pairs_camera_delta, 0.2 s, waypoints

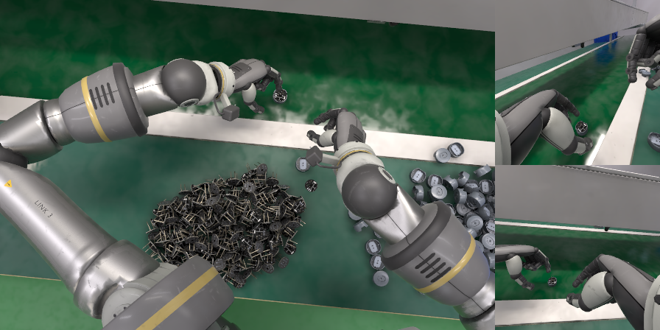R 117 -64 839, -50 -7 87, 48 -85 21, 5, tips 12 27 105, 13 52 105, 5 37 62, -8 34 55, -18 33 50. L 40 -126 907, 42 42 81, -61 79 -9, 26, tips 12 -12 104, 12 -66 105, 5 -36 62, -8 -34 56, -18 -33 50. Camera 946, 0 -16 -99

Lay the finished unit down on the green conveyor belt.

R: position x=+0 y=+0 z=+1 thumb thumb_x=+0 thumb_y=-1 thumb_z=+0 index index_x=-1 index_y=+1 index_z=+0 ring ring_x=+0 ring_y=+0 ring_z=+0 little little_x=+0 little_y=+0 little_z=+0 | L: position x=-12 y=+10 z=-14 rotation rx=-0.1 ry=-0.1 rz=+0.1 grip=-1 thumb thumb_x=+0 thumb_y=+0 thumb_z=+0 index index_x=+0 index_y=+0 index_z=+0 middle middle_x=+0 middle_y=+0 middle_z=-1 little little_x=-1 little_y=+0 little_z=-1
